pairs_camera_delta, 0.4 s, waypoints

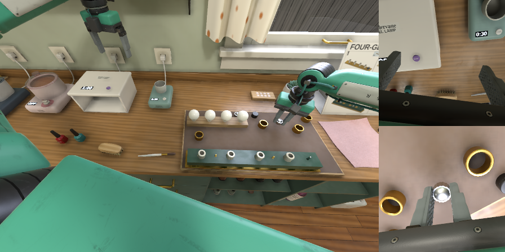R 382 -22 594, -1 61 79, -88 -37 28, 22. L -282 -282 532, 0 61 79, 95 25 -20, 110. Base. Camera 1367, 0 -61 -79

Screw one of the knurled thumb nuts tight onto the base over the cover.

R: position x=-25 y=+1 z=-78 rotation rx=+0.1 ry=-14.8 rz=-19.3 grip=-22 | L: position x=+0 y=+0 z=+0
